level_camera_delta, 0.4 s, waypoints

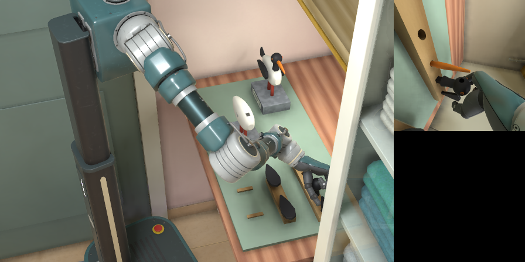R 323 1409 1144, 18 59 -78, 97 2 24, 22, tips 15 28 124, 24 65 125, 7 65 125, -10 40 66, -22 39 60. Base. Camera 2290, -2 70 71, 100 3 0

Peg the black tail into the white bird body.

R500508500500500500494t500504500i500496500m500496500r500500500l500500500 B500500500
